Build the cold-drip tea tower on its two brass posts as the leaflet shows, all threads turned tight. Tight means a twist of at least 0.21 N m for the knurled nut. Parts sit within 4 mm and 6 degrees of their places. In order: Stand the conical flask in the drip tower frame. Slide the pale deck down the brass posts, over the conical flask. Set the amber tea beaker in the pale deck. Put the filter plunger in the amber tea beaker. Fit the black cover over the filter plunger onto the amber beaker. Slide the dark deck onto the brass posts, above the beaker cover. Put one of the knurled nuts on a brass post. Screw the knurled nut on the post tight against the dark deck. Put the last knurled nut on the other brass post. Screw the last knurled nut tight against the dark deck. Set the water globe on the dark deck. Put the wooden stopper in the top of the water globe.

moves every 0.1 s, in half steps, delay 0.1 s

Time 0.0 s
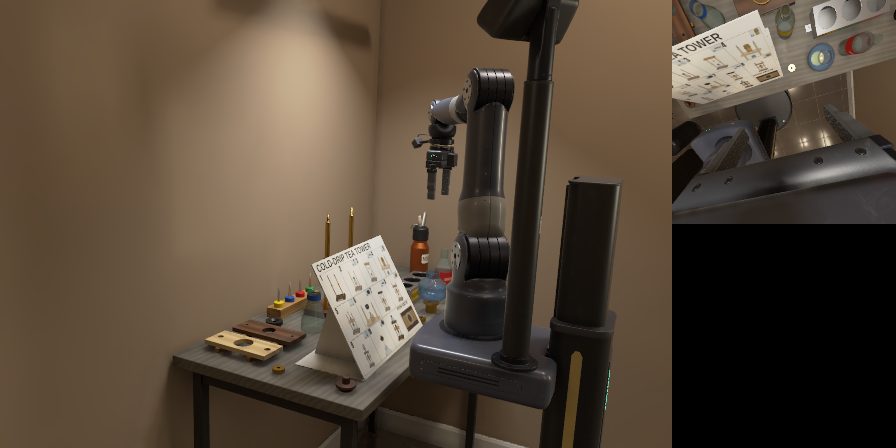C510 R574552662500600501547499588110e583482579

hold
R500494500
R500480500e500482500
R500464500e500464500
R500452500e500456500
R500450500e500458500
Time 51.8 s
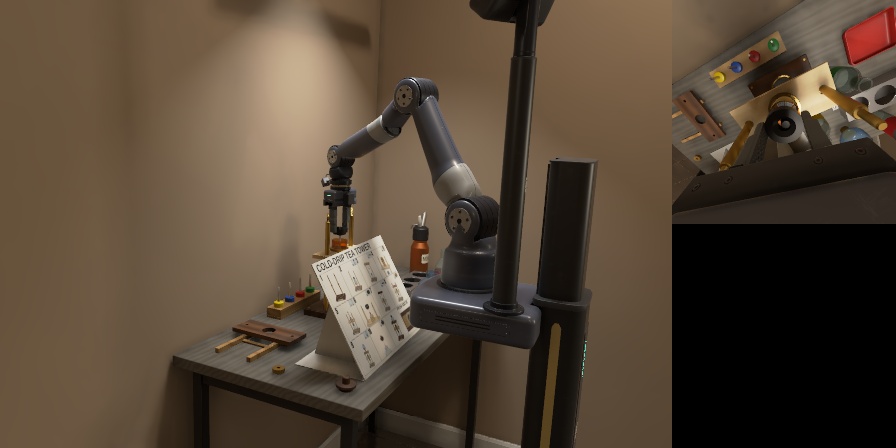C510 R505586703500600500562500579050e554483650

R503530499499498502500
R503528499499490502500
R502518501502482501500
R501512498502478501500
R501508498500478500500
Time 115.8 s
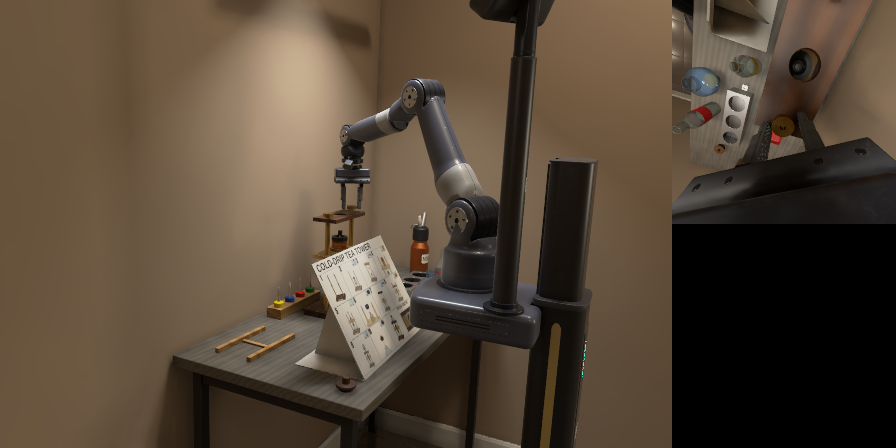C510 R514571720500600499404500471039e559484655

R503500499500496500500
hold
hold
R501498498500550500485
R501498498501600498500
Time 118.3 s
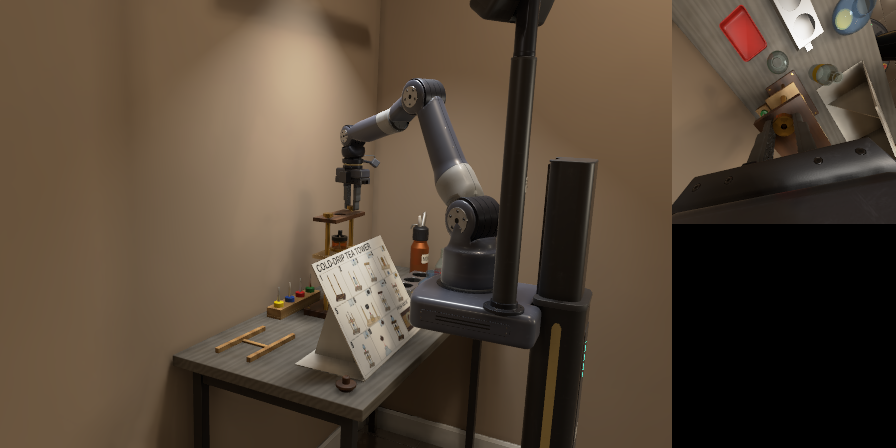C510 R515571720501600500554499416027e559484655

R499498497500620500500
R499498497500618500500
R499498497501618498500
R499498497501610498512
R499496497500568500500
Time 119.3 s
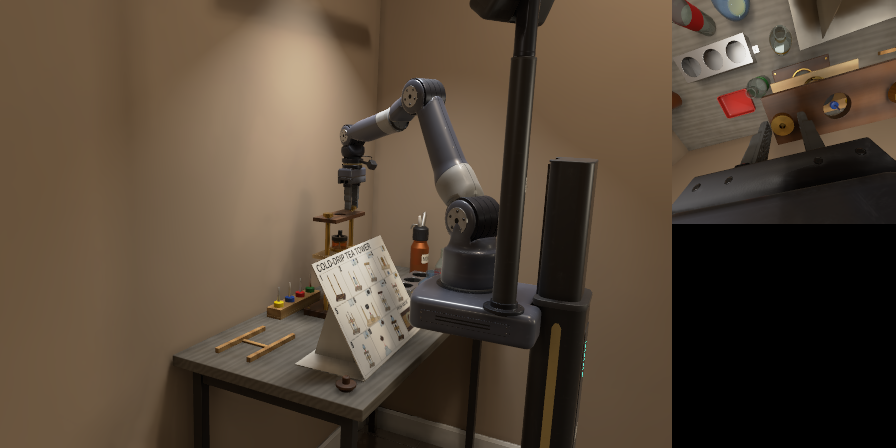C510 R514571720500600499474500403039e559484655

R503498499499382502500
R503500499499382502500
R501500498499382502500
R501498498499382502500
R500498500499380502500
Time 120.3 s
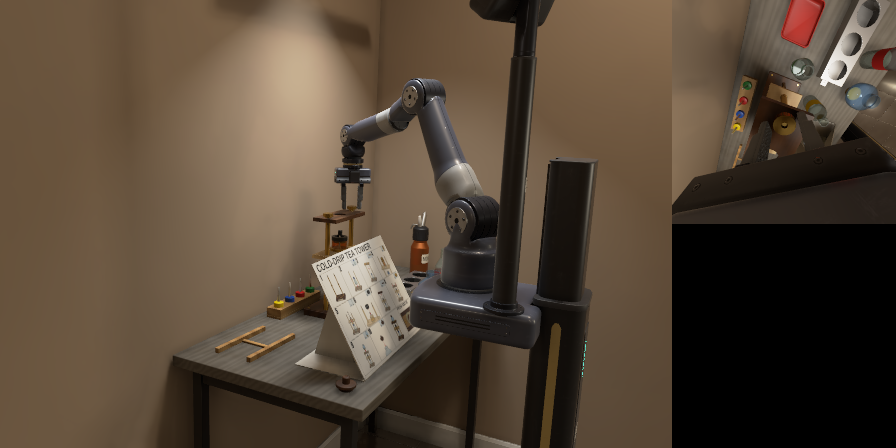C510 R515571720500600500593500538039e559483655

R503498499500382500500
R501500498499382502500
R501498498499380502500
R501498498499382502500
R503498499499382502500
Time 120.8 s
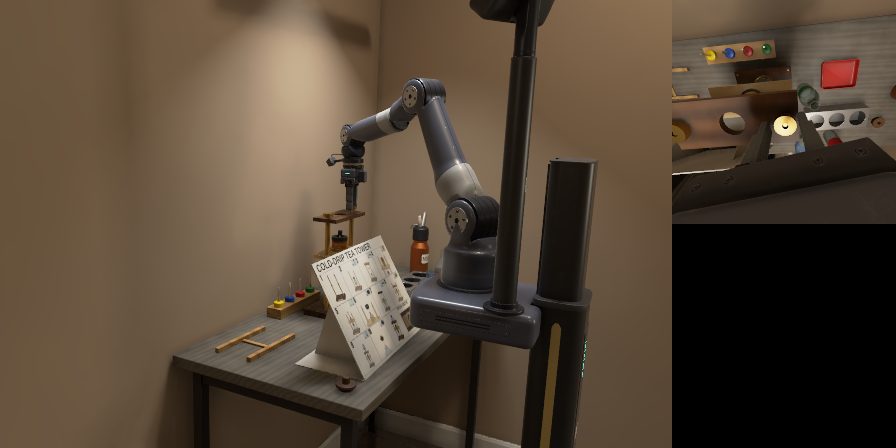C510 R515571720500600499507501600039e559483655

R502500501499382502500
R500500500500380500500
R501498498502382501500
R501498498499382502500
R503498499499382502500
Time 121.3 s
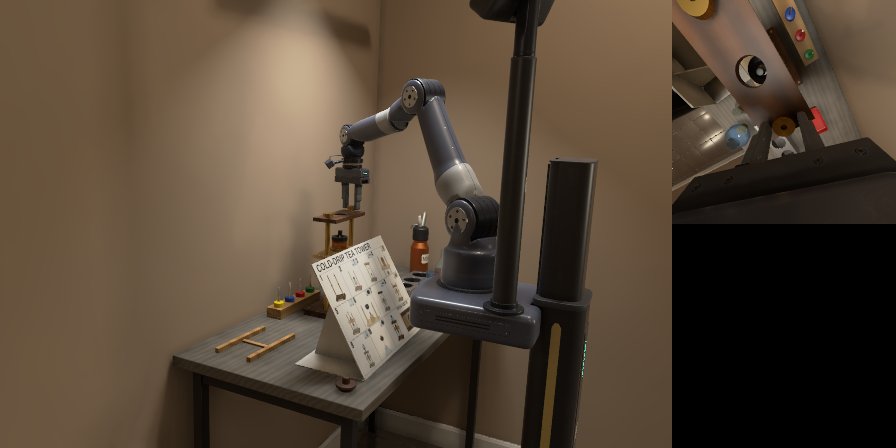C510 R515571720500600500414500550039e559484655

R503500499499382502500
R501498498499390502500
R501498498499430502500
hold
R503500499500496500500
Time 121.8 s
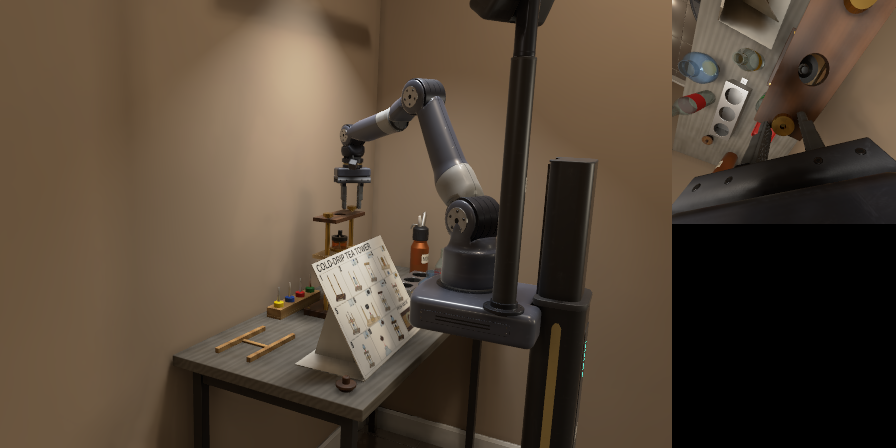C510 R515571720500600499405500467039e559484655

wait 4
R501498498
hold
hold
hold
R501498498500550500485
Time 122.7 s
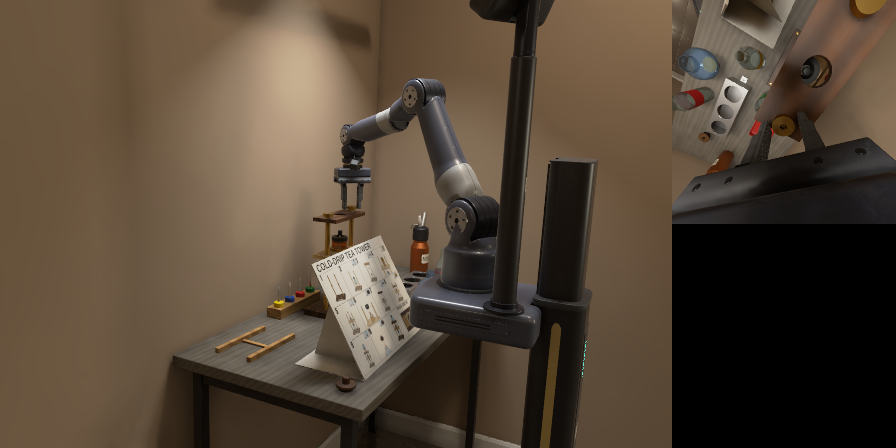C510 R515571720500600499406500467039e559484655

R501498498501600498500
R501500498501618498500
R499500497501616498500
R501500498501618498500
R501500498501618498496
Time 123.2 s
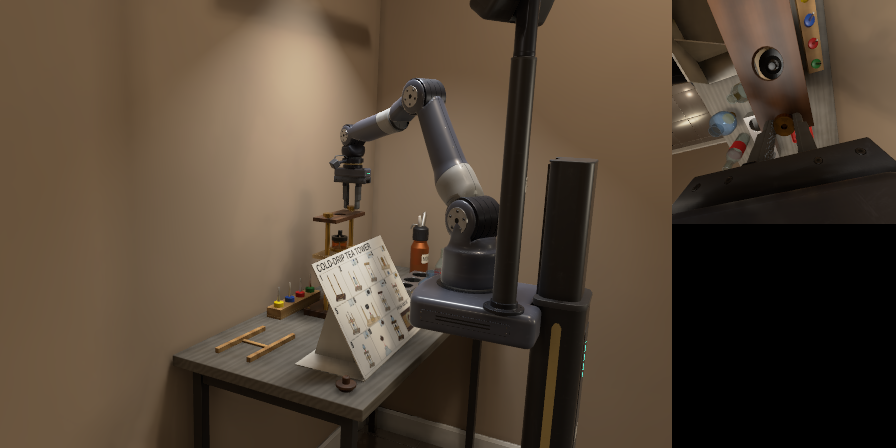C510 R515571720500600499423500564027e559483655

R501500498501618498500
R502500497501618498500
R502500497501620498500
R502500497498620499500
R503500495498620499500
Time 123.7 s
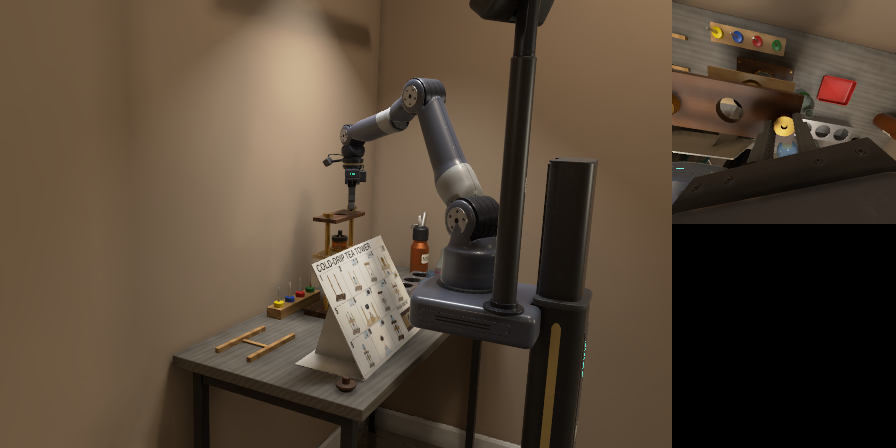C510 R515571720500600500523500597027e559483655

R503500495499618497500
R501500494499618497500
R501500494501618498500
R501500494500620500500
R501500494498618499500
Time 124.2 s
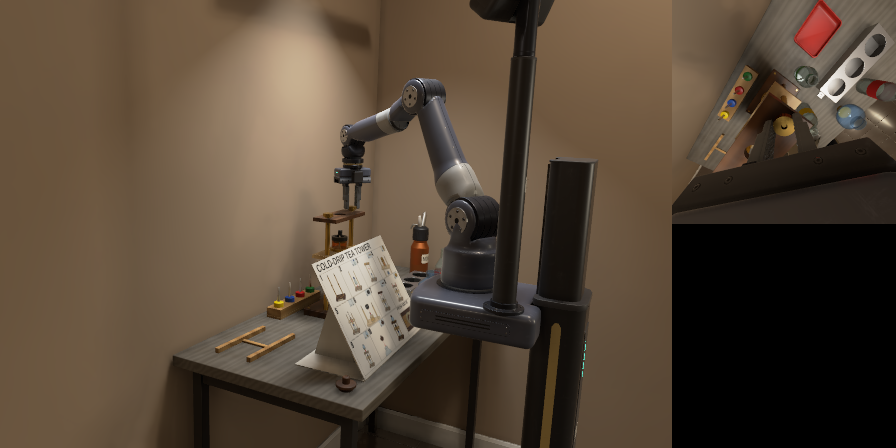C510 R515571721500600501594500533027e559483655

R499500493498618499500
R499500493500620500500
R499500493500620500500
R499500493498618499500
R498500495498618499500
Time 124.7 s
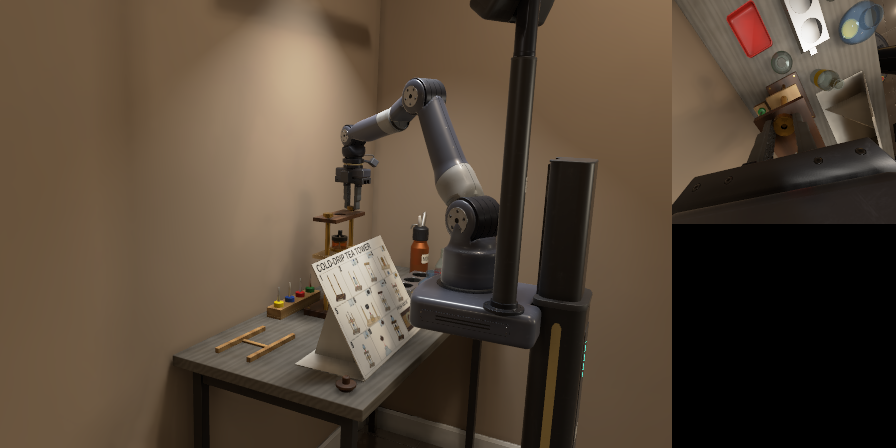C510 R515571721500600500563500422027e559483655

R498500495500618500500
R498500495500620500500
R498500495500620500500
R498500496499620497500
R498500496499610497512
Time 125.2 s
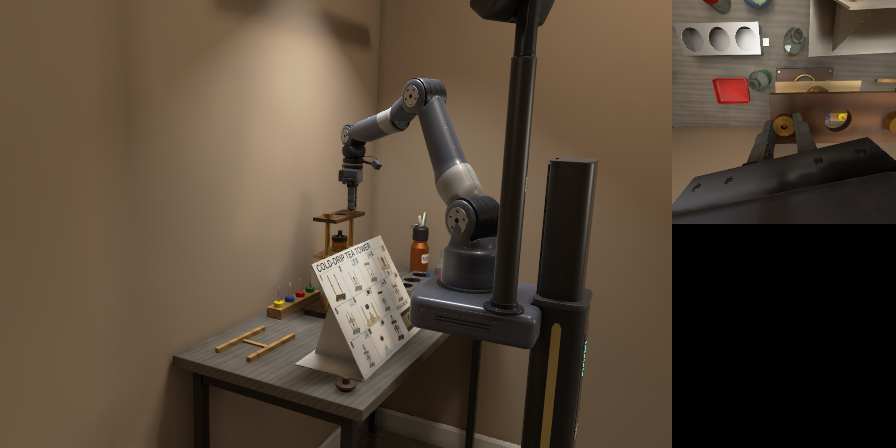C510 R515571720501600500458500409027e559484655

R498500496500568500500
R498498496502514501500
R501496498499452502500
R503498499499404502500
R502500501499384502500
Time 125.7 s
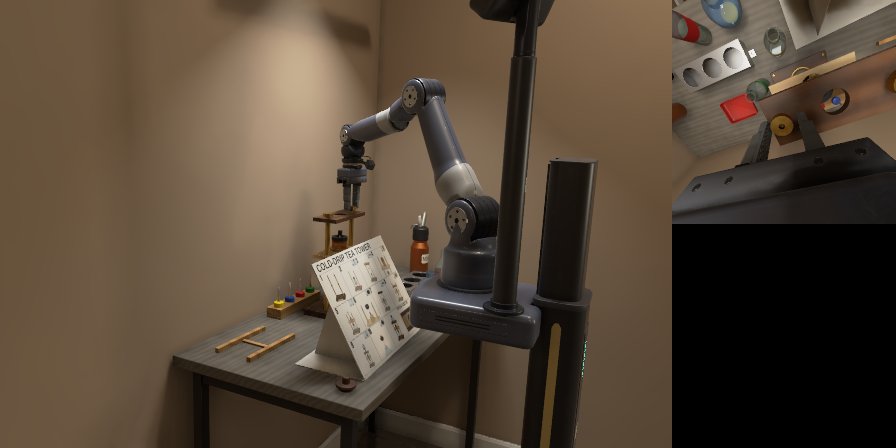C510 R515571720500600499464499407039e559484655

R501498498499382502500
R501498498499382502500
R501498498501382503500
R503500499499382502500
R503500499499382502500
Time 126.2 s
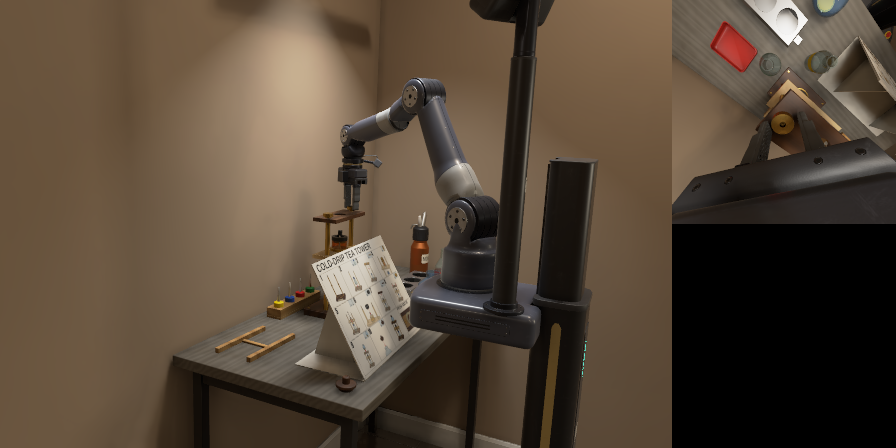C510 R515571720500600499568499426039e559483655

R500500500499382502500
R501498498499382502500
R501498498499382502500
R503498499499382502500
R502498501499382502500
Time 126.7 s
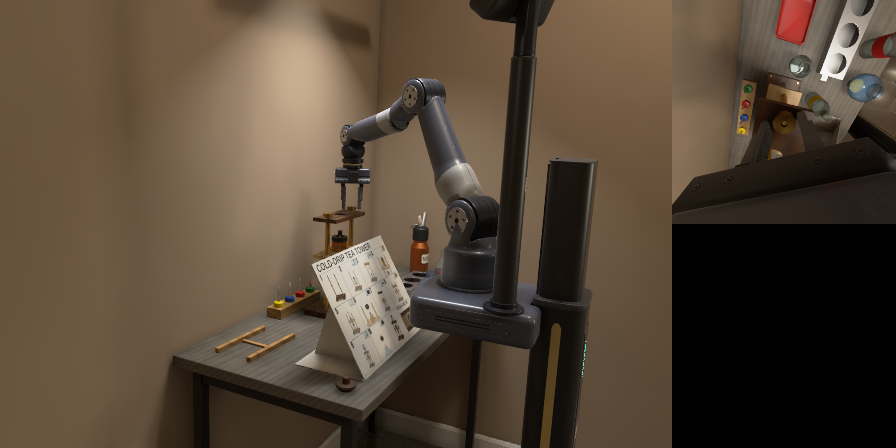C510 R515571720500600499599500517039e559484655

R500500500501380503500
R501500498501382503500
R502498497500382500500
R503498499500382500500
R500500500499380502500
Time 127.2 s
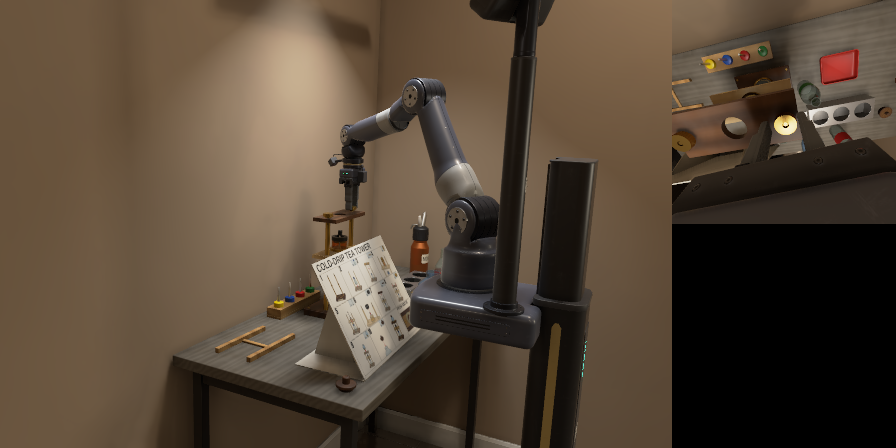C510 R515571720500600500518500598039e559483655

R501500498499382502500
R501498498499382502500
R503498499499382502500
R503498499499382502500
R501498498501382503500
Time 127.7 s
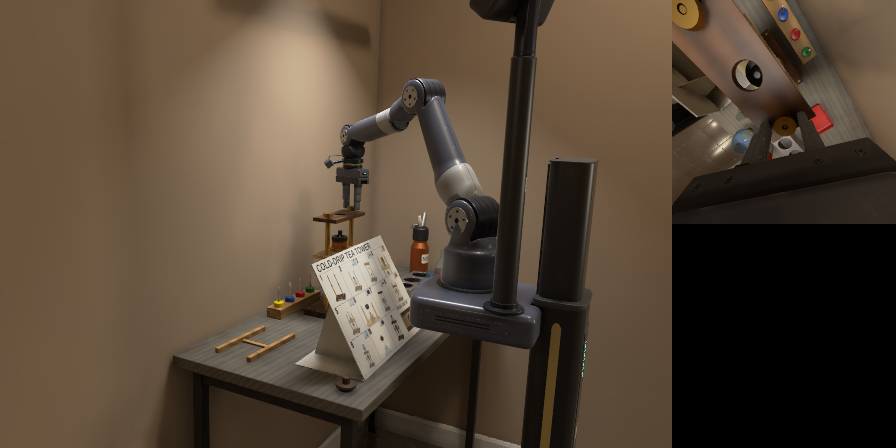C510 R515571720500600499420501559039e559484655

R500498500501382503500
R501500498500382500500
R503500499500390500500
R501498498499430502500
R501498498499476502500
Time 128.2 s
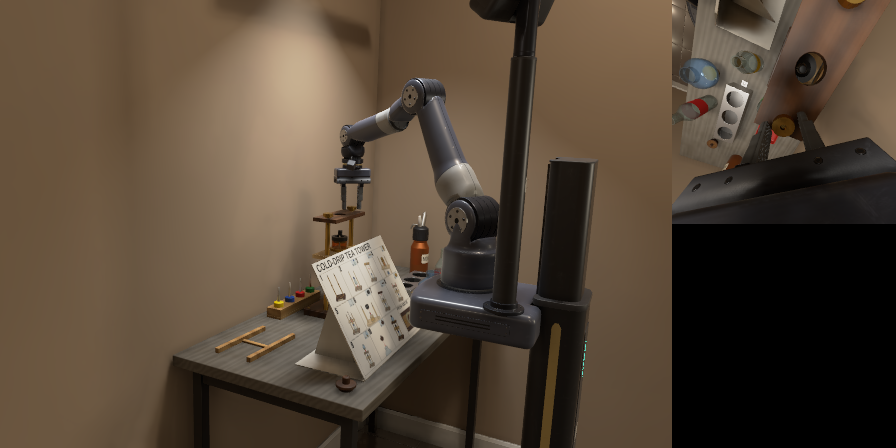C510 R515571720501600500404500471039e559483655

R502500501500496500500
R502500501
R501498498500508500485
R501498498500550500500
R501498498501594498500
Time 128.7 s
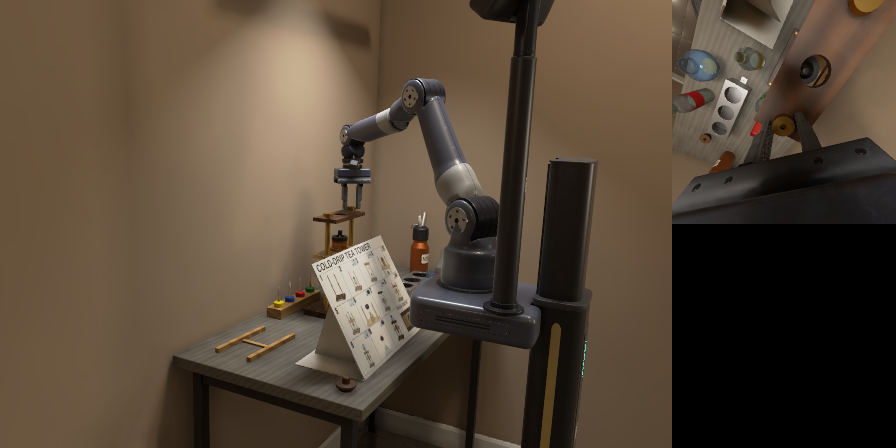C510 R515571720500600499402500481028e559484655

R499500497501616498500
R499500497501620498500
R501500498501620498496
R501500498501618498500
R502500497501620498500
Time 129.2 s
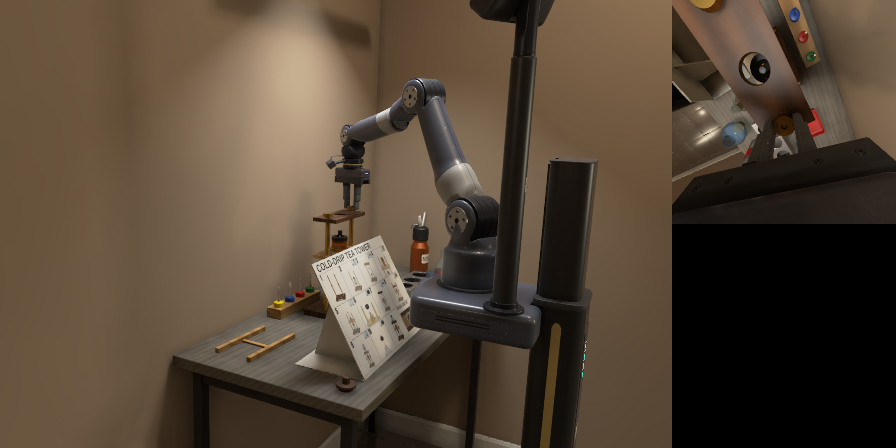C510 R515571720500600500438500579027e559484655

R502500497501620498500
R502500497501620498500
R502500497500620500500
R502500497500618500500
R501500494498618499500
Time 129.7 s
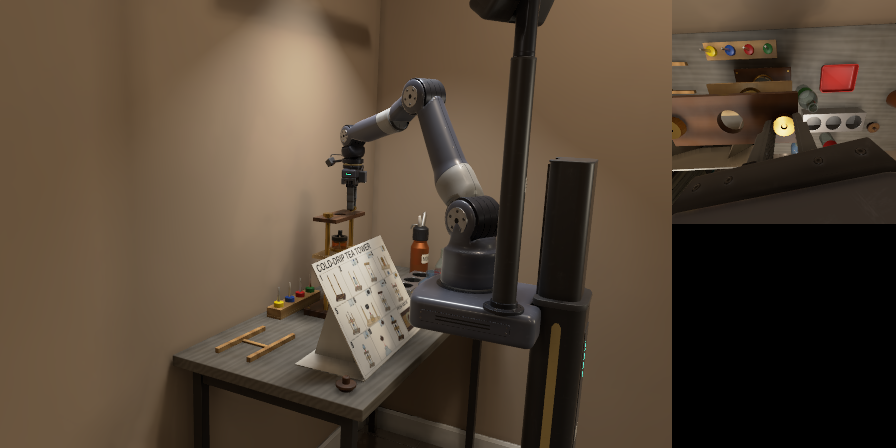C510 R515571721500600500544500590027e559483655

R501500494498618499500
R501500494499620497500
R501500494499620497500
R501498494498618499500
R499498493500618500500
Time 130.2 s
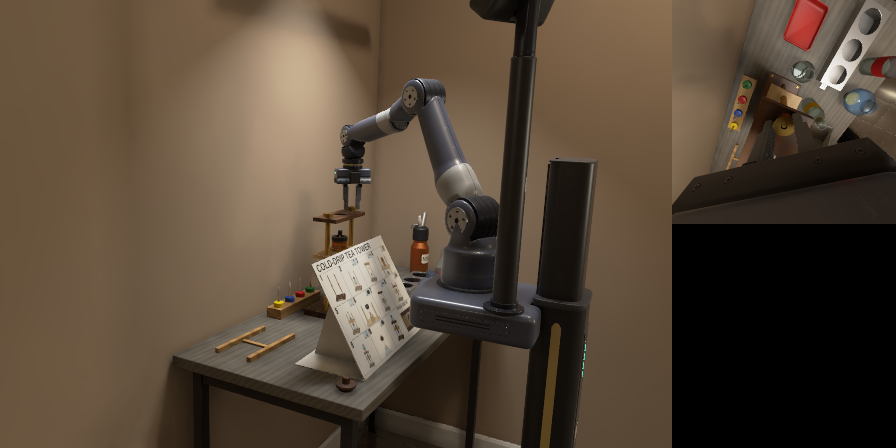C510 R515571721500600500600500500027e559484655

R499498493500618500500
R499498493500620500500
R498498495498620499500
R498498495498618499500
R498500495500618500500
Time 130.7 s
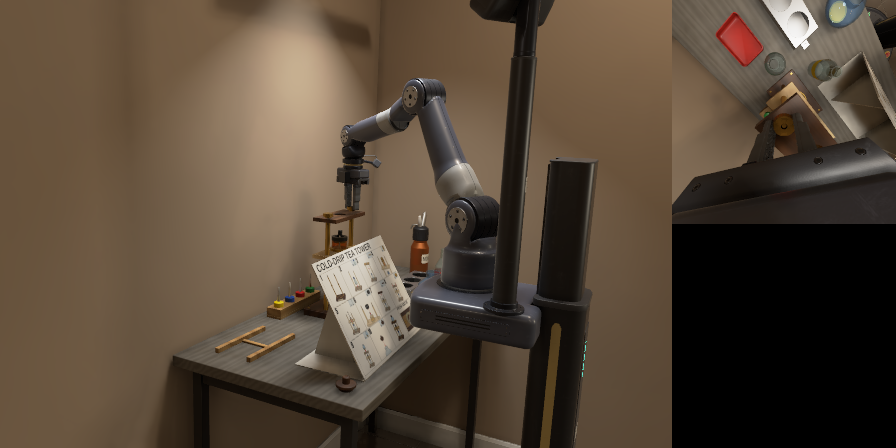C510 R515571720500600500544500410027e559484655

R498500495500618500500
R498500495500618500500
R498500495501618498500
R498498496501610498512
R498498496500568500500
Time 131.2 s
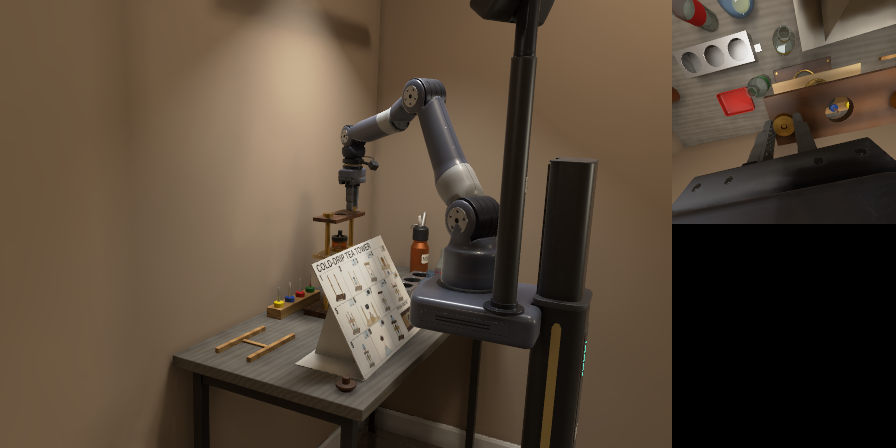C510 R515571720500600500441500419029e559483655

R499498497500514500500
R501500498500454500500
R501500498499410502500
R503498499499390502500
R503498499499386502500
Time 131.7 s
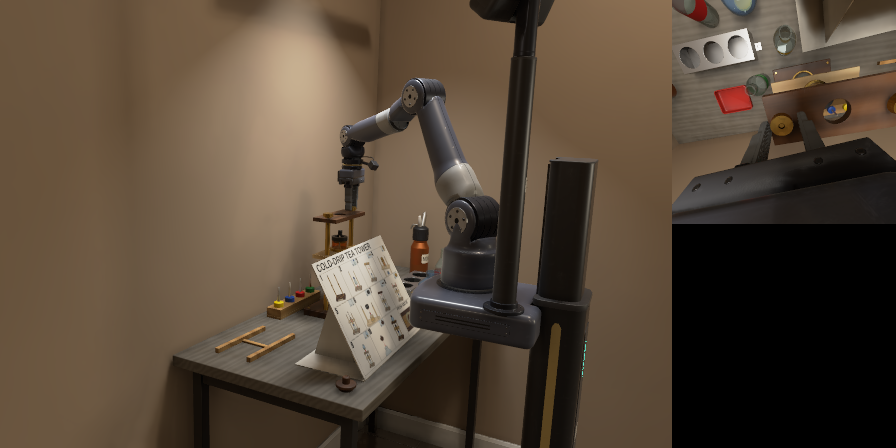C510 R515571720500600500483500402039e559483655

R501498498499386502500
R501500498499386502500
R503500499499386502500
R503498499500386500500
R500498500500386500500
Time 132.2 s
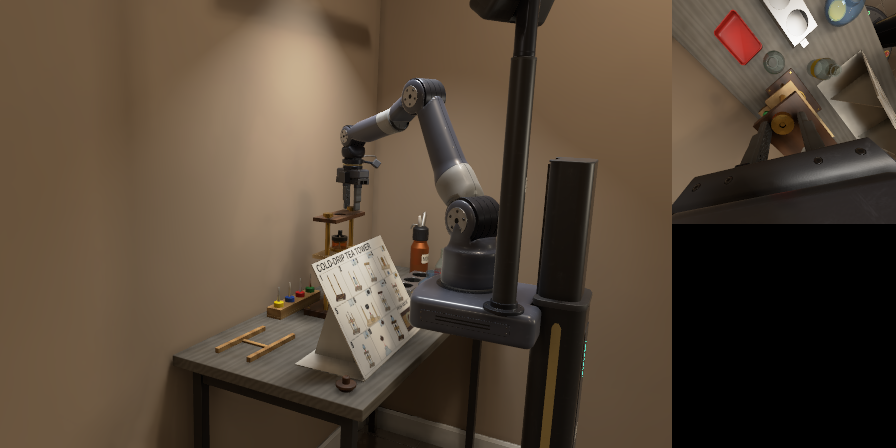C510 R515571720500600500578499437039e559483655

R500498500499386502500
R501500498499386502500
R503498499499388502500
R501498498499386502500
R501500498499386502500
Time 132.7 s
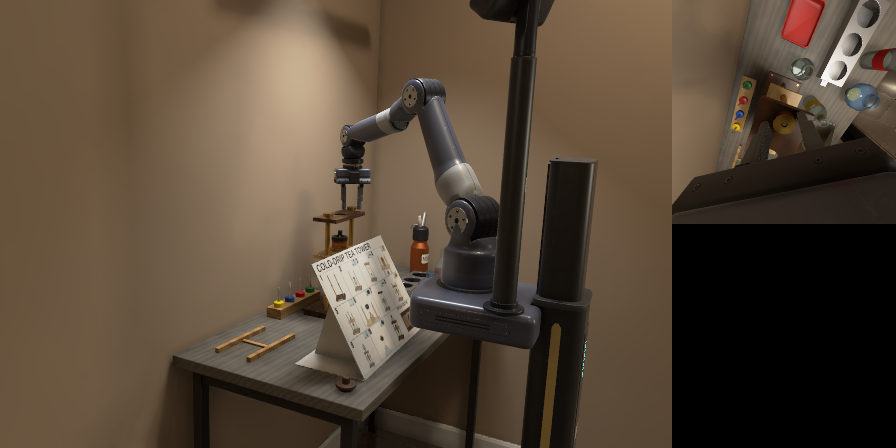C510 R515571720500600499592500538039e559484655

R501500498499386502500
R503498499499388502500
R503498499499388502500
R500498500499388502500
R500498500502386501500
